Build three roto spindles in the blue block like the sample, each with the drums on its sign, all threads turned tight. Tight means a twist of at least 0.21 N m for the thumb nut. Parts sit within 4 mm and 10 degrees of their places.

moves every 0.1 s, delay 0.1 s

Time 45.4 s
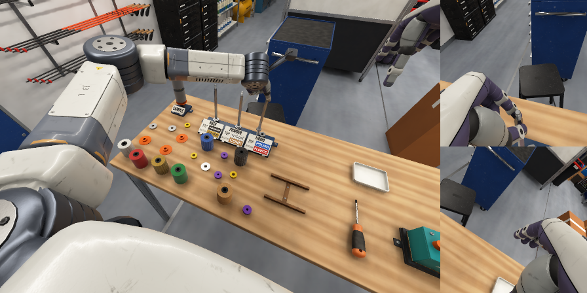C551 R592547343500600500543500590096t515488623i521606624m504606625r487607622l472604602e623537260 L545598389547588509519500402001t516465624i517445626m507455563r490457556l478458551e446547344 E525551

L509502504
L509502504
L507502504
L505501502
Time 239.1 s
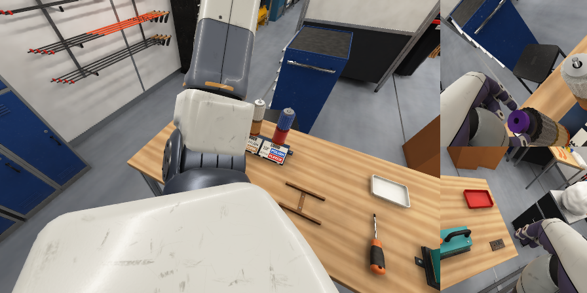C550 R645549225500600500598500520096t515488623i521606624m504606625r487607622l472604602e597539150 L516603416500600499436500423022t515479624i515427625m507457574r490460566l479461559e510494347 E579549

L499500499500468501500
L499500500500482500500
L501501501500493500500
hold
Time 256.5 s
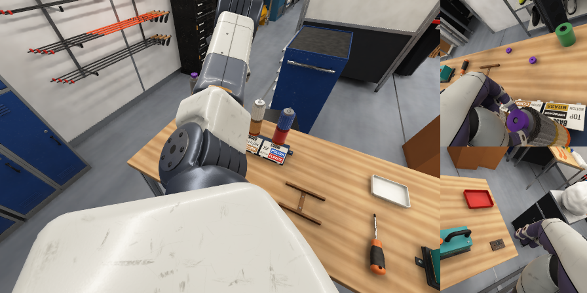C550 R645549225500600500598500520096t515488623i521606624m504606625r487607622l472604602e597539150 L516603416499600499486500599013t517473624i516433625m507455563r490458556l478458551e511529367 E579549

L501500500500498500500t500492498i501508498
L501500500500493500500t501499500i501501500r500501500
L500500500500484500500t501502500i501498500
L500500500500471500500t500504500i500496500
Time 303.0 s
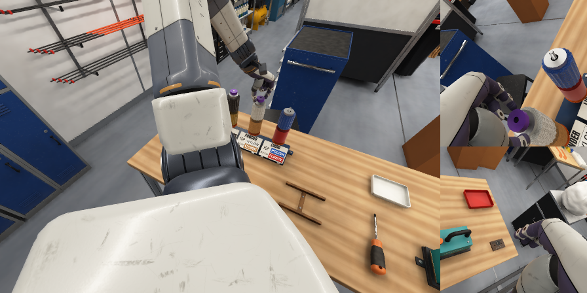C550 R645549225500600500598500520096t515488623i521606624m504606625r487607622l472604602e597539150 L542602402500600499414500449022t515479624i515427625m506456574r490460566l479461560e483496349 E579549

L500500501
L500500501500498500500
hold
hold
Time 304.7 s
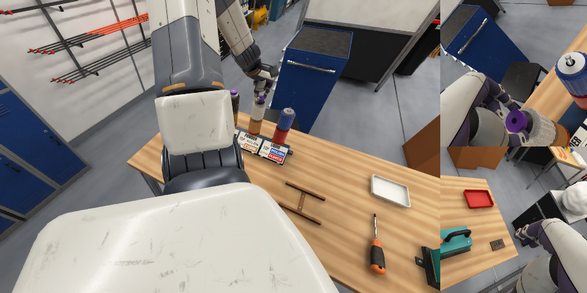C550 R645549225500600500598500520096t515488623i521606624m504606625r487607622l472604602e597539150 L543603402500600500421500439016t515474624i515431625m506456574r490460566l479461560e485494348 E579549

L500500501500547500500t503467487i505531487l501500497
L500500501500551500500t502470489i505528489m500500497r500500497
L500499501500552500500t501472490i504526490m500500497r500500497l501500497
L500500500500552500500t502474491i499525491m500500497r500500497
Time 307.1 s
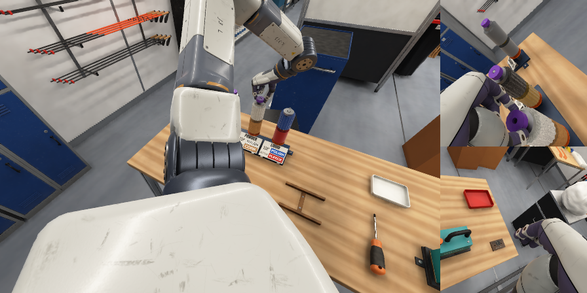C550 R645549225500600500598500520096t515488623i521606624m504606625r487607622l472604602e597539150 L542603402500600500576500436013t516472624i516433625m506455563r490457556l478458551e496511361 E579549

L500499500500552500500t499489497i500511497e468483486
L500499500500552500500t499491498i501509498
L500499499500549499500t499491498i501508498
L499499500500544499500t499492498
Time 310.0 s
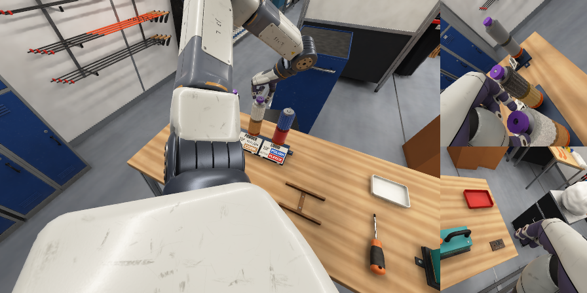C550 R645549225500600500598500520096t515488623i521606624m504606625r487607622l472604602e597539150 L542603402500600500589500454022t515479625i515428625m506457569r490459560l478460554e498514362 E579549

L500500500499447500500m500500502
L500500500499447500500m500500502r500500502l500500502
L500500500500446500500r500500502
L499500500500446500500
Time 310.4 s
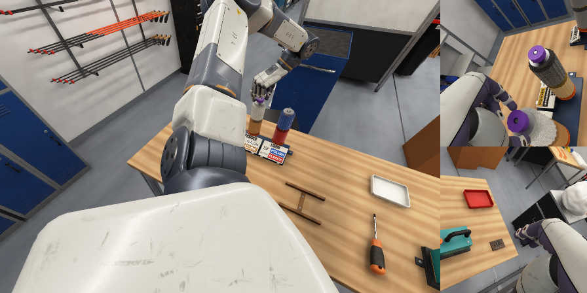C550 R645549225500600500598500520096t515488623i521606624m504606625r487607622l472604602e597539150 L542603402500600500595500531022t515479625i515428625m507457573r490459564l479462557e507521365 E579549

L499500500500447500500r500501501l500500501
L500500501500446500500r500501501
L500500501500447500500l501499501
L499500500500449500500
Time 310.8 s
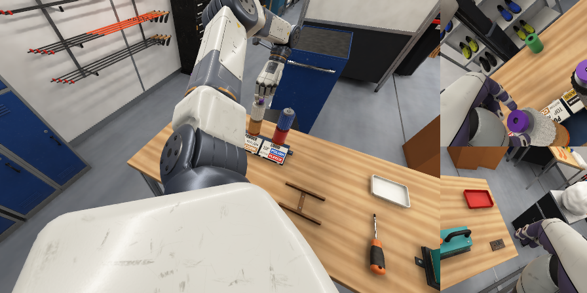C550 R645549225500600500598500520096t515488623i521606624m504606625r487607622l472604602e597539150 L542603402500600500544500590022t515479625i515428625m507457574r490460565l478462559e506528367 E579549

L499500500500451499500
L500500499500454500500e462496498
L500500499500456500500
L501500499500453500500
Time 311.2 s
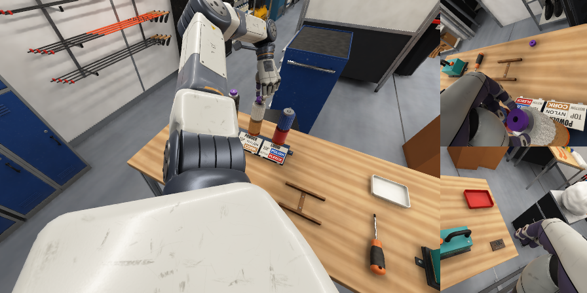C550 R646549225500600500598500520096t515488623i521606624m504606625r487607622l472604602e597539150 L542603402500600500474500596022t515479625i515428625m507457574r490460566l479461559e491530368 E579549

L501500500500449500500e475465483
L499499500500447500500
L498499500500446500500
L498499500501445500500
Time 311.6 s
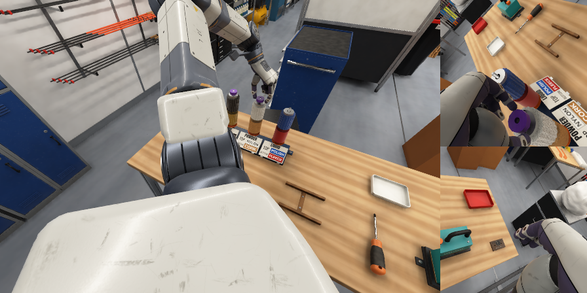C550 R645549225500600500598500520096t515488623i521606624m504606625r487607622l472604602e597539150 L543603402500600499416500554022t515479625i515428625m507457574r490460566l479461559e480517362 E579549

L498500501501446500500
L500500501501446500500
L501500500500447501500
L500500500500449501500
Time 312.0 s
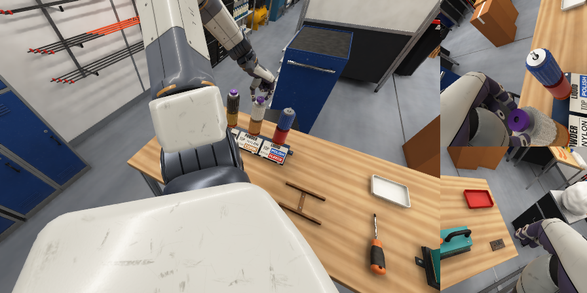C550 R646549225500600500598500520096t515488623i521606624m504606625r487607622l472604602e597539150 L542603402500600499401500487022t515479625i515428625m507457574r490460566l479461559e478502353 E579549

L500500500501454500500
L500500500501469500500
L500500501501488501500
hold
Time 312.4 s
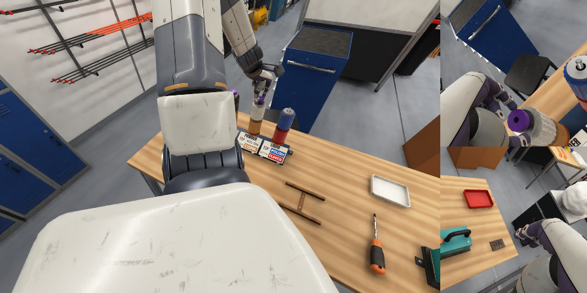C550 R645549225500600500598500520096t515488623i521606624m504606625r487607622l472604602e597539150 L542602402500600499436500423022t515479625i515428625m507457574r490460566l479461559e489492346 E579549

hold
hold
hold
L501500499
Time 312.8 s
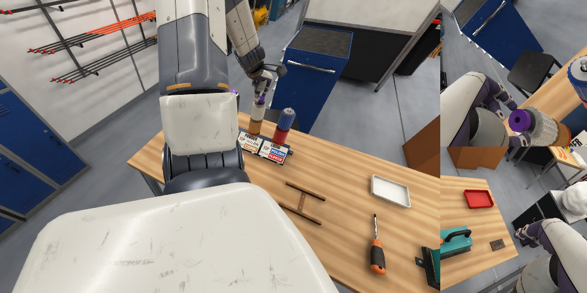C550 R645549225500600500598500520096t515488623i521606624m504606625r487607622l472604602e597539150 L542603402500600500437500422022t515479625i515428625m507457574r490460566l479461559e491491345 E579549

L502500499
hold
hold
L500501500500502500500t500495500i500503500
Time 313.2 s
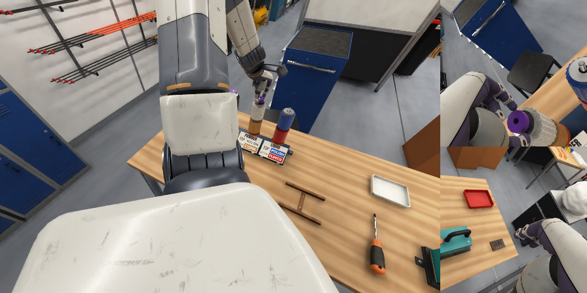C550 R645549225500600500598500520096t515488623i521606624m504606625r487607622l472604602e597539150 L542603402500600500437500422022t515479625i515428625m507457574r490460566l479461559e491491345 E579549

L500502500500504500500t500494500i500505500
L500501500500509500500
L499500500500516500500t500499500i500501500
L499500501500528499500t501487497i502512497m500500499r500500499l500500499
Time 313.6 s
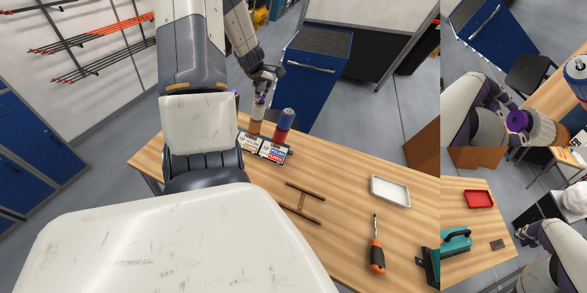C550 R645549225500600500598500520096t515488623i521606624m504606625r487607622l472604602e597539150 L542603402500600500432500427016t516475625i515431625m507457574r490460566l479461559e489492347 E579549

L500501500500540499500t502475492i504524492m500500497r500500497l500500497
L500501500500548500500t502471489i504527489
L500500501500552500500t501475491i503524491m500500497r500500497
L501500501499553500500m500500497r500500497l501500498
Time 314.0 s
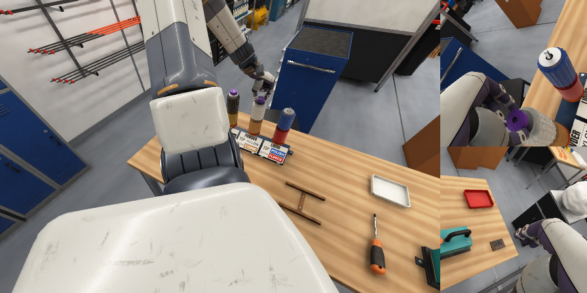C550 R646549225500600500598500520096t515488623i521606624m504606625r487607622l472604602e597539150 L543603402500600500404500473012t516472624i516433625m507457572r490460563l479461557e479501352 E579549

L501500500499554500500t500477492i503522492m500500497l501499498
L501500500500554500500t500479493i503520494m500500497r500500497l500499498
L501500500500553500500t500482494i503517495m500500497r500500497l500500498
L501500500500551500500t499484495i502515496m500500497l500500498
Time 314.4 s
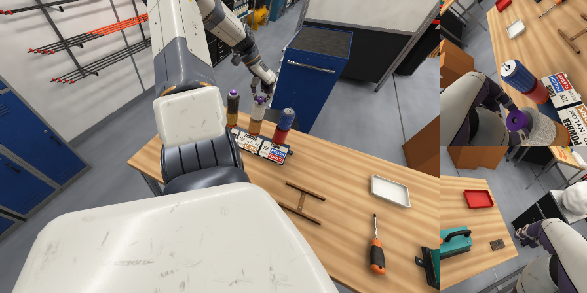C550 R645549225500600500598500520096t515488623i521606624m504606625r487607622l472604602e597539150 L542603402500600500413500549012t517472624i515434625m507457568r491460560l479460555e479515361 E579549

L501500500500549501500t499487497i501513497m500500497r499499498l500499498
L501500500500545501500t499488497i501512497m500500497r499499498l500499498
L501500500499542500500t499489497i502511497m500499498
L500500499499543500500t498491498i502510498r500499499l500499499e535506503
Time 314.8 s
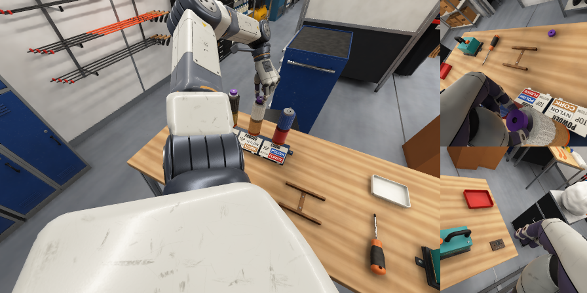C550 R645549225500600500598500520096t515488623i521606624m504606625r487607622l472604602e597539150 L542603402500600501459500591012t517472624i515433625m507457565r490459558l479459552e488530368 E579549

L501500499500548500500t498492498i502509498m500499499
L502500499501552500500r500498499
L502500499500553500500
L501500499500554500500t499491498i501510498
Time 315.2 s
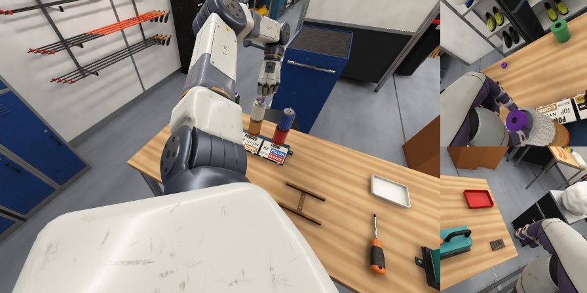C550 R645549225500600500598500520096t515488623i521606624m504606625r487607622l472604602e597539150 L542603402500600500534500594014t516472624i515432625m507455563r490458556l478458551e503530368 E579549

L501500499500554500500
L500500500500554500500
L500500500500554500500
L500500499500553500500t499492498i501508498
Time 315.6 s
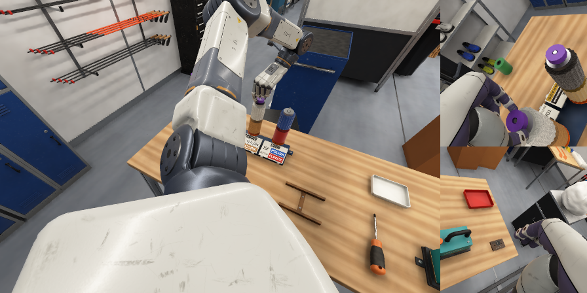C550 R645549225500600500598500520096t515488623i521606624m504606625r487607622l472604602e597539150 L542603402500600500591500542014t515473624i515433625m507455563r490457556l478458551e507524366 E579549

L501500499500554500500t499493498i501507498
L500500500500554500500t499494498i501506498m500500501
L500500500500553499500t499493498r500500501l500501501
L500500499500553499500t500490498i502509498
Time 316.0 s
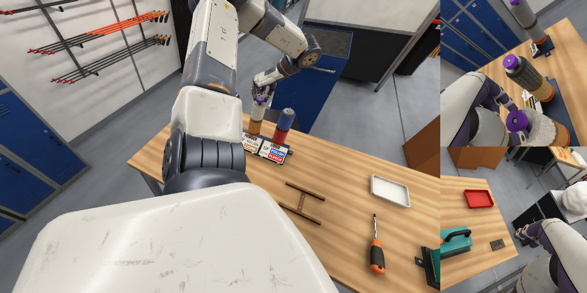C550 R645549225500600500598500520096t515488623i521606624m504606625r487607622l472604602e597539150 L542603402499600500593500464014t515473624i515433625m507455563r490457556l478458551e499518364 E579549

L500499499500554500500t500483495i502515496
L500499500501553500500t501477493i504522493
L500500500500553500500i503521493r500500499l501499499
L499499500500552500500t500479494i503520494m500500499e470480482
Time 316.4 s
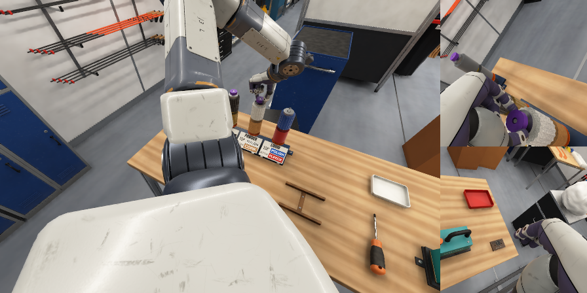C550 R645549225500600500598500520096t515488623i521606624m504606625r487607622l472604602e597539150 L542603402500600499550500413013t516472624i515433625m507455564r490457557l478459552e485511360 E579549

L499499500500549499500t500481494i502518494r500499499
L499499500500539499500t500482495i503517495
L500499501500521499500t500485496i503515496
L500499501t500487496i503513496
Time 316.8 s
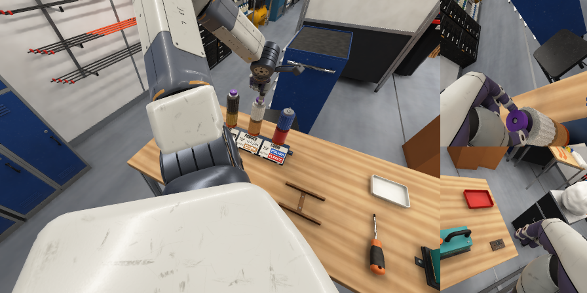C550 R645549225500600500598500520096t515488623i521606624m504606625r487607622l472604602e597539150 L542603401500600500472500404013t516472624i515433625m507455563r490457556l479458551e473505354 E579549

L500499501500500500500i502512497
Lt499488497
Lt500486496i501513496
Lt500485496i502515496
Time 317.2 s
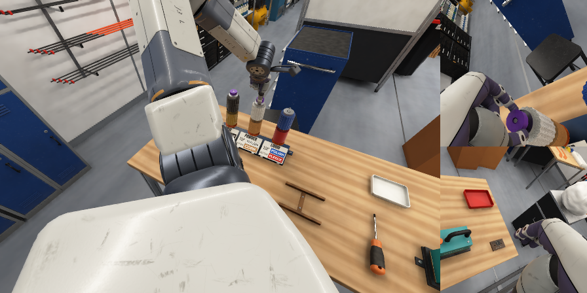C550 R645549225500600500598500520096t515488623i521606624m504606625r487607622l472604602e597539150 L542603401500600500467500406013t515473624i516433625m507455563r490457556l479458551e473504353 E579549

Li502514496
L499499501
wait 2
L499499500500495500500t500487497i501512497
L499500500500488500500t500495499i500505499
L500500500500475500500t500501500i500499500
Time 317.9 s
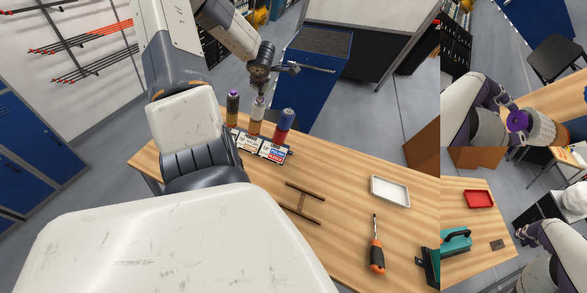C550 R645549225500600500598500520096t515488623i521606624m504606625r487607622l472604602e597539150 L542603402500600500470500405013t515473624i516433625m507455563r490457556l479458551e473505353 E579549

L500500500500462500500t500503500i500497500
L501500500500454500500t501504500i501496500e527514515
L501500500500450501500
L501501500500447501500
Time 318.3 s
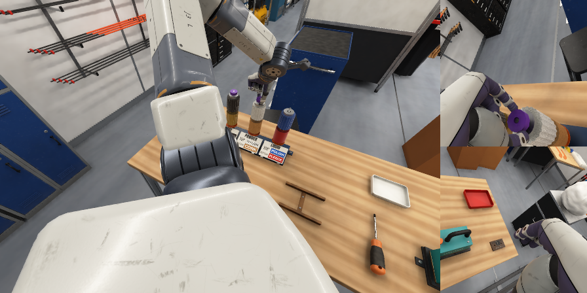C550 R645549225500600500598500520096t515488623i521606624m504606625r487607622l472604602e597539150 L542603402501600500520500402018t515476624i516430625m507455563r490457556l479458551e480509358 E579549

L500501500499446500500t500502500m500500502r500501501l500501501
L499501500499446500500i499500500m500501506r500500503l500500503e532520512
L499500500499447501500i499499500r500502506l500501503
L500500500500447501500m500500506r500501503l501502506
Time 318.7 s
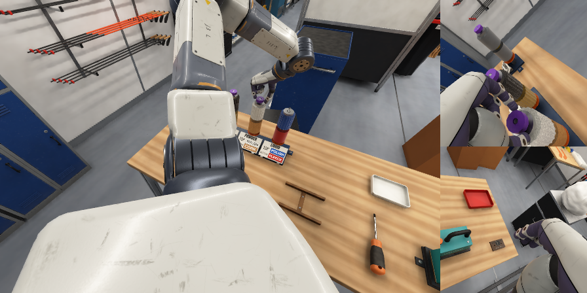C550 R645549225500600500598500520096t515488623i521606624m504606625r487607622l472604602e597539150 L542603402501600500583499444021t516478624i516429625m507456565r490457557l478459552e493518364 E579549

L500500500500448500500m499500506r500502506l500501503
L500500500500447500500l500500503
L500500500500447500500m500500503r500502503l500500502
L499500500500447500500r500500502
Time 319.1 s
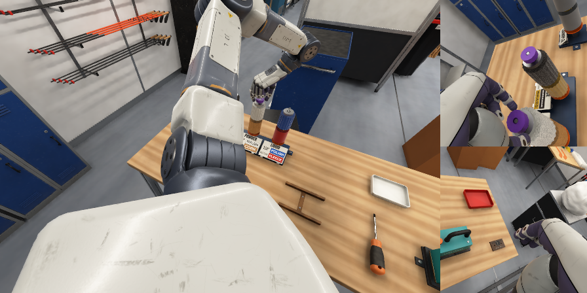C550 R645549225500600500598500520096t515488623i521606624m504606625r487607622l472604602e597539150 L542603402500600500598500519022t515479624i515428625m506456573r490459564l478460557e504524366 E579549

L499500500500448500500m500500501
L500500500500448500500l500501501
L500500500500448500500
L499500500500449499500
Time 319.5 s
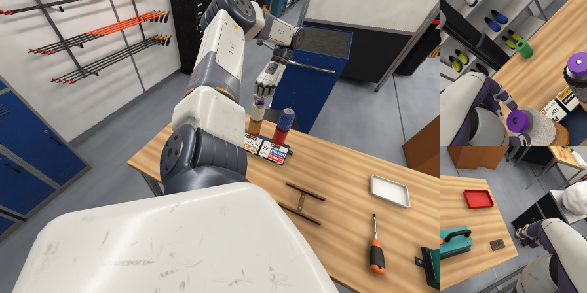C550 R645549225500600500598500520096t515488623i521606624m504606625r487607622l472604602e597539150 L542603402500600500564500577022t515479624i515427625m506456574r490460566l479460558e505530368 E579549

L499500500500451499500
L500501500500457500500e466506501
L500501500500461500500e472495498
L500500500500461500500
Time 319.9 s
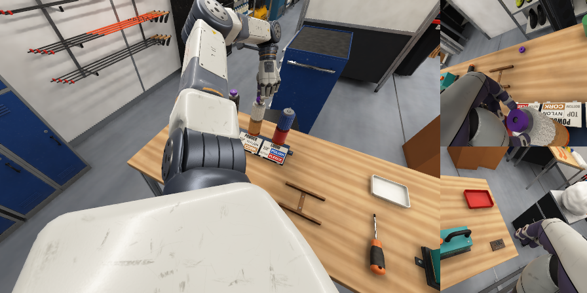C550 R646549225500600500598500520096t515488623i521606624m504606625r487607622l472604602e597539150 L542603402500600500489500599022t515479624i515427625m506457574r490460566l478461559e492534369 E579549

L501499499500459500500
L500499499500455500500
L498499500500451500500
L498500501500447500500
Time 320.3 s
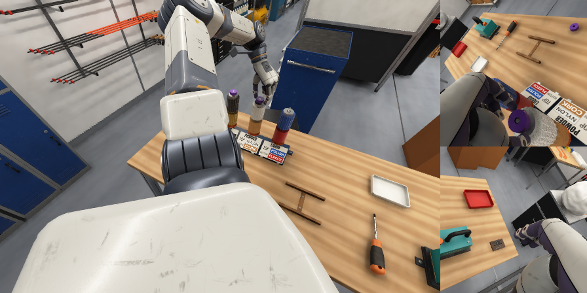C550 R645549225500600500598500520096t515488623i521606624m504606625r487607622l472604602e597539150 L543603402500600500434500575022t515479624i515427625m506457574r490460566l478461559e481525366 E579549

L499500501500447500500
L499500500501447500500
L500500500501447500500
L500500500501447500500
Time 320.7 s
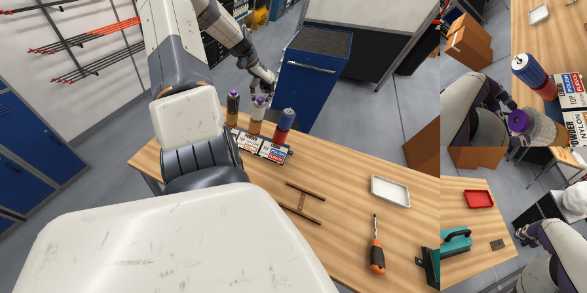C550 R646549225500600500598500520096t515488623i521606624m504606625r487607622l472604602e597539150 L542603402500600499400500507022t515479624i515427625m506457574r490460566l478461559e475509357 E579549

L500500500500447500500
L500500501500449501500
L501500501501454501500
L501500500501470501500
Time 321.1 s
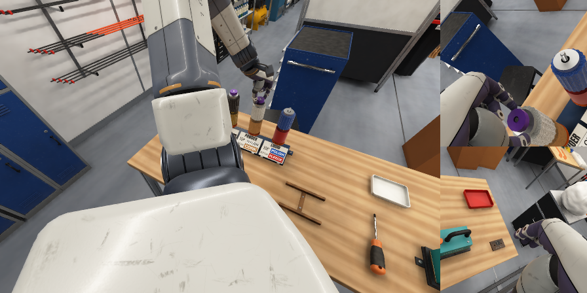C550 R646549225500600500598500520096t515488623i521606624m504606625r487607622l472604602e597539150 L542603402500600499424499435022t515479624i515427625m506457574r490460566l478461559e485494348 E579549

L501500500501488500500
L500500501
hold
hold
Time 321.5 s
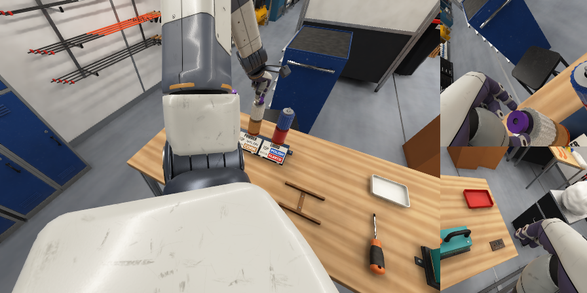C550 R645549225500600500598500520096t515488623i521606624m504606625r487607622l472604602e596539150 L542603402500600500445500417022t515479624i515427625m506457574r490460566l478461559e493490345 E579549

hold
hold
L502500499
hold
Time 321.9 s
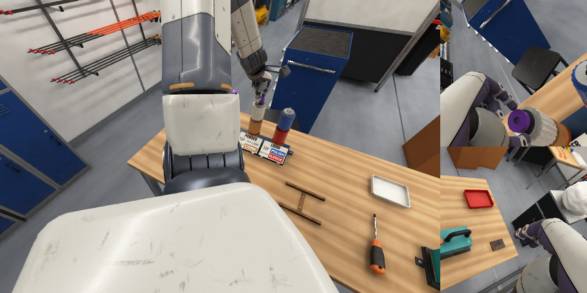C550 R645549225500600500598500520096t515488623i521606624m504606625r487607622l472604602e597539150 L542603402500600500444500417022t515479624i515427625m506457574r490460566l478461559e494490345 E579549

hold
hold
hold
L500501500500502500500t500495500i500504500
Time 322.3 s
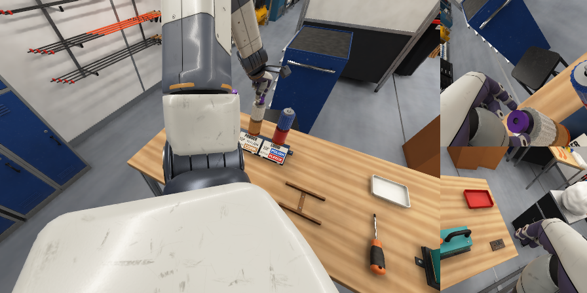C550 R645549225500600500598500520096t515488623i521606624m504606625r487607622l472604602e597539150 L542603402500600500444500417022t515479624i515427625m506457574r490460566l478461559e494490345 E579549

L500501500500505500500
L500501500500509500500t499495500i499504500
L500500501500516500500t499497500i499504500
L500500501500528500500t501485496i502514496m500500499r500500499l501500499
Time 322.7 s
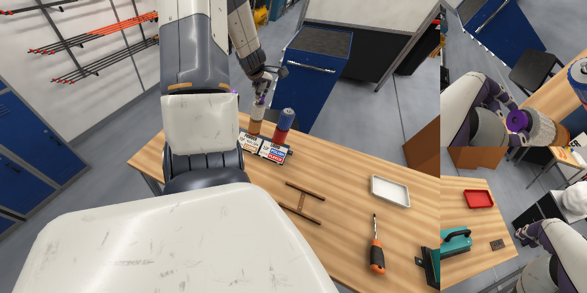C550 R645549225500600500598500520096t515488623i521606624m504606625r487607622l472604602e597539150 L542603402500600500438500421016t516475625i515430625m506457574r490460566l478461559e491492346 E579549

L499500501500539500500t503471489i505528489m500500497r500500497l501500497
L499500500499546500500t503467487i505531487
L500500500500550500500t502472489i503527489m500500497r500500497
L501499500500551500500t502472489m500500497r500500497l501499498
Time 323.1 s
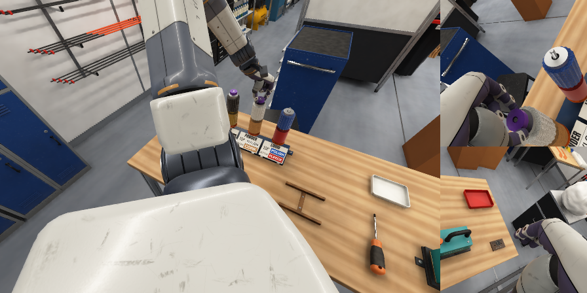C550 R645549225500600500598500520096t515488623i521606624m504606625r487607622l472604602e597539150 L542604402500600500407500463012t516472624i518433625m506457572r490460563l479461557e478500351 E579549

L501499500500552500500t503473490i503526490m500500497l501499498
L501500500499552500500t501477492i504522493m500500497r500500497l500499498
L501499500499552500500t500481494i503518495m500500497r499500497l500500498
L501499500499552500500t499485495i502515496m500500497l500500498
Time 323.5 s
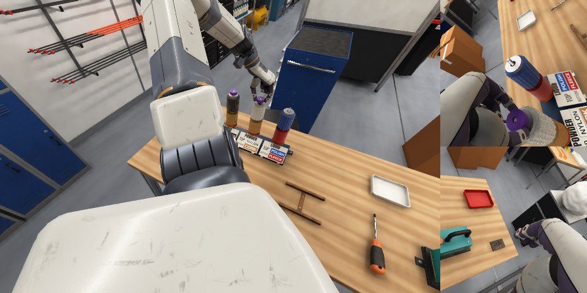C550 R645549225500600500598500520096t515488623i521606624m504606625r487607622l472604602e597539150 L542604402500600500407500538012t517472624i516433625m506456568r491460561l479460555e476515360 E579549

L501500499500551500500t498488497i501513497m500500497r500499497l500500498
L501500499500545500500t498490497i502510497m500500497r500499498l500499498
L500499499500539500500t498491498m500499498
L500499500500535501500i502509498r500499499l500499499e525518507
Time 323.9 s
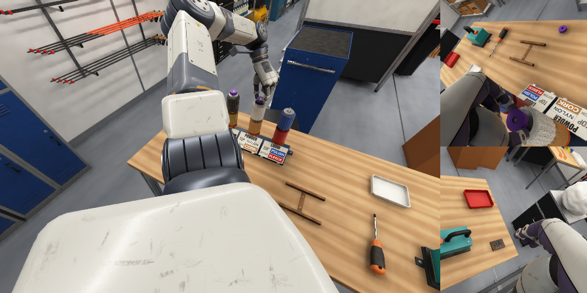C550 R645549225500600500598500520096t515488623i521606624m504606625r487607622l472604602e597539150 L542604402500600500456500590013t517472624i515433625m506456564r490459557l479460552e484531368 E579549

L500499500500534501500t499487497i502513497
L501500499500536501500t500481494i503519494r500498499
L501500499500542500500t500483494i502519494
L501500499500549500500t500483495
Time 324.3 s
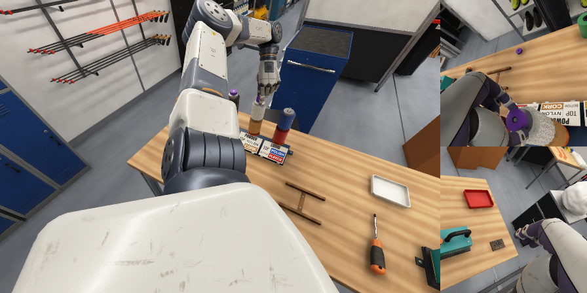C550 R645549225500600500598500520096t515488623i521606624m504606625r487607622l472604602e597539150 L542603402500600500506500600013t516472624i516432625m506456563r490458556l478459551e496534370 E579549

L501499499500552500500i502518495
L501499499500552500500
L500499500500552500500t500484495i503517495
L500499500500552500500t499485496i502516496
